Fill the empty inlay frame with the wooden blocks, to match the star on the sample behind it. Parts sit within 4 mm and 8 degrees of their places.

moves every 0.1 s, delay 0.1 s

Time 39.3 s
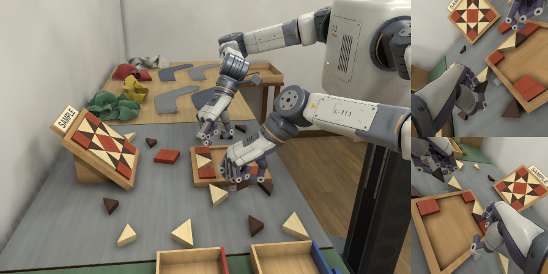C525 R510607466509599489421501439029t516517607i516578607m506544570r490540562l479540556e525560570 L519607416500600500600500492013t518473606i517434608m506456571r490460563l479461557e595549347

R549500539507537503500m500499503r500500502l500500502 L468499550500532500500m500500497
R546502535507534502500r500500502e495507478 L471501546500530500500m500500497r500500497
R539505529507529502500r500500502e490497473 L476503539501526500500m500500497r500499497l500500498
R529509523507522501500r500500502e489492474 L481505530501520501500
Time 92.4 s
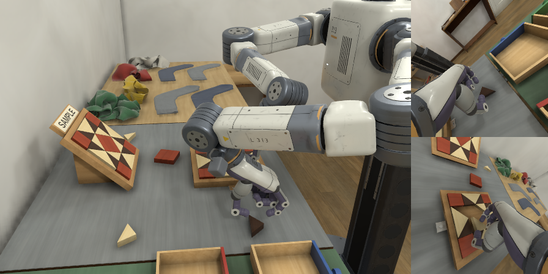C525 R523609445501600500422501563014t517527607i517566609m506545563r490542556l478542551e524548508 L526612389500600500400500500019t517477607i517429608m506456574r490460566l478461560e569546357

hold
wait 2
R500502501499500501500 L501503500
R499503501499500502500e500509503 L501506500
R499505501e501513502 L501509500
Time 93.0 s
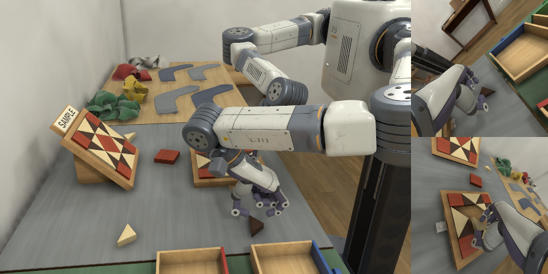C525 R523610446499600499422500563014t517527607i517566609m506545563r490542556l478542551e524549509 L526613389500600500400500500019t517477607i517429608m506456574r490460566l478461560e569547357

R499506501500500501500e501511502 L500511500501500501500
R499507501e501508501 L500510500
R500507500 L500508499
R500507500 L500505500
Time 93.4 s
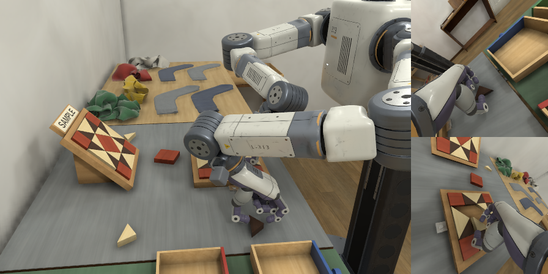C525 R523612446498600499422499563014t518527607i517566609m506545563r490542556l478542551e524552509 L526616389500600501400500500019t517477607i517429608m506456574r490460566l478461560e570548357

R501506499
L500501500
R501501499
R501500499
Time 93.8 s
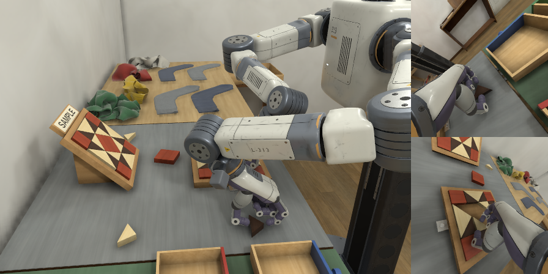C525 R523614446498600499422499563014t517527607i517566609m506545563r490542556l478542551e525554509 L526618389500600501400500500019t517477607i517429608m506456574r490460566l478461560e569548357

hold
hold
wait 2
Rt500503499i501495498 Lt500495500i501506500
Rt501500500i500499500 L500499500
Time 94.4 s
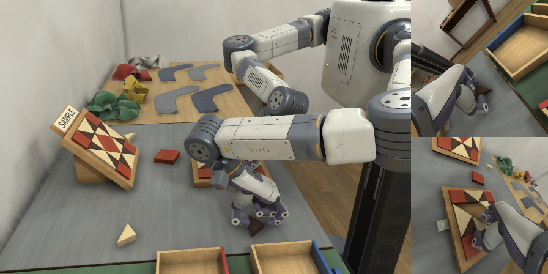C525 R523614445498600499422499563014t517527607i517566609m506545563r490542556l478542551e525554509 L526618389499600501400499500019t517477607i517429608m506456574r490460566l478461560e570548357

Rt500498500i500502500
Rt499495500i499505500 Li500506500
Rt498490500i498512499m500499503r500499502l500499501 Lt500501499i500502499
Rt498491500i499511499m500499507r500497503l500500503 Lt500498498i501504497m500500498r500500498l501499498
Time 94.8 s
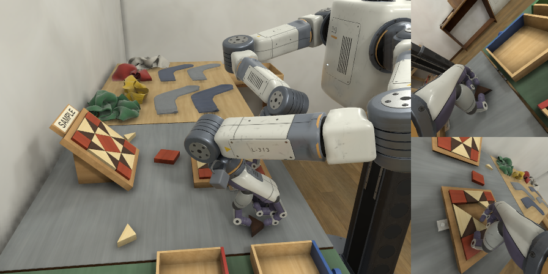C525 R523614445498600499422499563019t517523607i517569609m506545563r490542556l478542551e525554509 L526617389500600501400500500013t517474607i517435609m506456574r490460566l478461560e570548357

Ri499507499m500498507r500499506l500499503 Lt500495497i501505496m500500497r500500497
Rt500498500m500499507r500499504l501498506 Lm500500497l501500497
R499495500m500500505r500500503 L500495500t500494498i501508498m500500497r500500497l501500497
R499487501r500500502l500500503 L500486501500499500500t500496498i501506498m500500497r500500497
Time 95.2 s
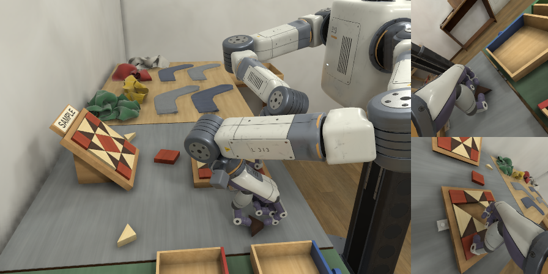C525 R523614445498600499422499563029t516516607i516578608m506543571r490540562l478540556e525554509 L526617389500600501400500500013t517474607i517434608m506456571r490460563l479461557e570548357

R489481505500498500500r500500502l500500502 L498477506500492500500t500498499i501505499m500500497l500500498
R473480512500493500500m500500501r500500502 L495472515499480500500m500500497r500500497l500500498
R457485519500490499500r500500502 L491476524499468500500r500499498l500499498e499493500
R447492524500487499500r500500502e487487540 L488488530500459499500l500499499e500495499
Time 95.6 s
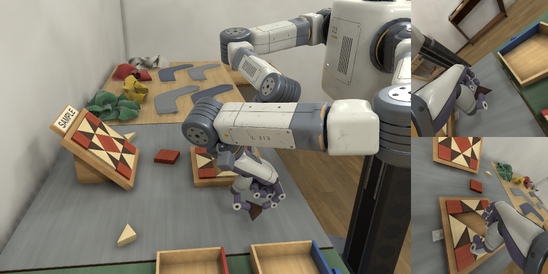C525 R513606450499600499417500556030t516516607i516578608m506544574r490540564l478539559e521546516 L524607394499600499404499474013t517474607i518435608m506456567r490460560l479460554e570546356

R443498525500486500500e489494543 L487497533501454500500t500497498m500499499l500499499
R442501525500486500500e492497539 L487500533501453500500t500496498i501506498m500499498r499499499
R445500524500486500500l500500501 L487500532500453500500i501507497r500499498l500499498
R448500523501487500500 L488501533500453500500t500495498m500500498
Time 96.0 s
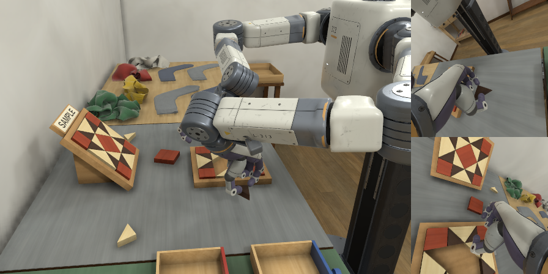C525 R489606460500600499408500538030t516516607i516578608m506543574r490540566l478539559e517544533 L519606408500600499441499420013t517474607i518435609m506455565r490458558l478459553e572545355

R454500520500489500500e498500525 L488501533501453501500t500494497i501508496m500500498r500499498
R462500516500491500500e499503519 L488500533501453501500
R473501512500493500500e500503514 L488500532501454501500l500500499e512496494
R483500507500495501500 L488500531500456501500r500499499
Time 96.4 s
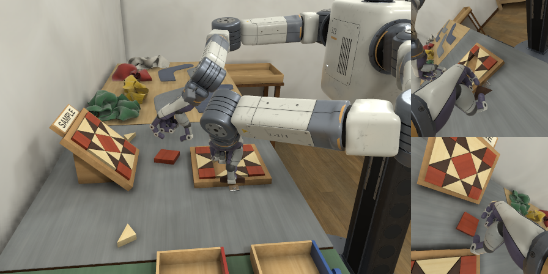C525 R473606467501600500403501525030t516516607i516578608m506543574r490540566l478539560e517544541 L514606421501600499503499400013t517474607i517435609m506455563r490458557l478458551e577546353

R490501505 L489500529500458502500
L490501527501462502500
L491501525501465501500
L492503523500469501500
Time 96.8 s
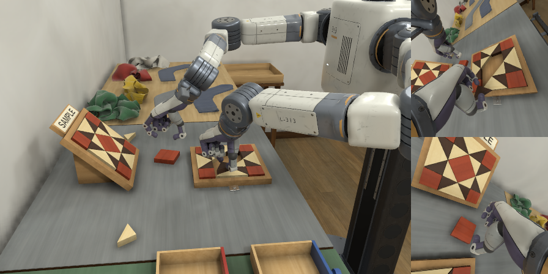C525 R471606468500600500403500523030t516516607i516578608m506543574r490540566l478539560e517544543 L510606433501600499557499418013t517474607i517435609m506455563r490457556l478459551e576544353

L493506519500474501500
L495508514501482501500
L497509507501490501500t500495497i501507497
L499506503500496501500t500496497i501506497
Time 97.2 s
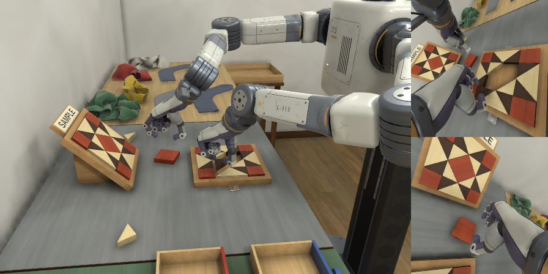C525 R471606469500600500403500523030t516516607i516578608m506543574r490540566l478539560e517544543 L508609439501600500576499435013t517474607i517435609m506455563r490457556l478459551e572546355

Lt500498498i501504498l500500501
Lm500500502r500501502
Ll501501502
Lm500500503r500501502l501501502
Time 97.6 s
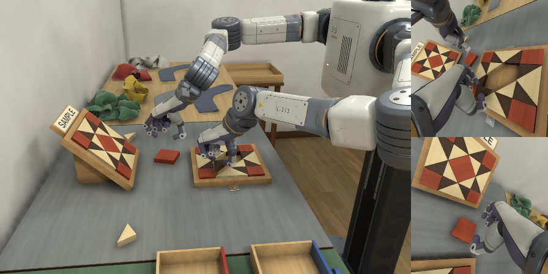C525 R471606468500600500403500523030t516516607i516578608m506543574r490540566l478539560e517544543 L507610439500600500578500437013t517473607i518434608m506455564r490457557l478459552e571547356

hold
hold
L501501501498501501500
L502502502497501502500
L502503502498501502500e497498502
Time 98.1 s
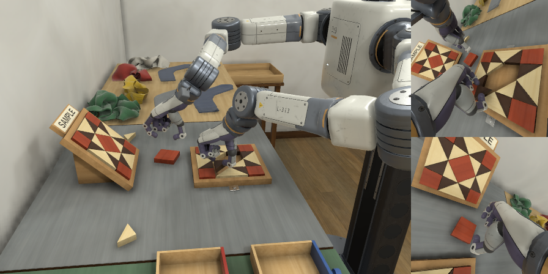C525 R471606468500600500403500523030t516516607i516578608m506543574r490540566l478539560e517544543 L508610439499600498577499436013t517473607i518434608m506455566r490458558l479460553e571547356

L501504501499501501500
L500506501
L500508500
L500508499
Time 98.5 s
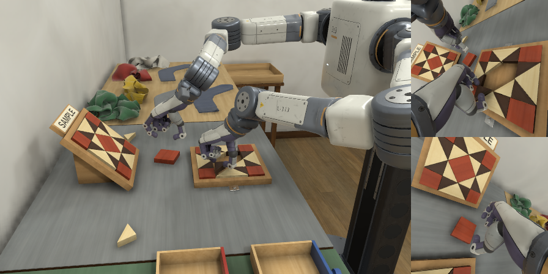C525 R471606468500600500403500524030t516516607i516578608m506543574r490540566l478539560e517544543 L508612440498600497576500435013t517473607i518434608m506455566r490458558l479460553e570547356

L500506498
L500503498
L499501497
hold
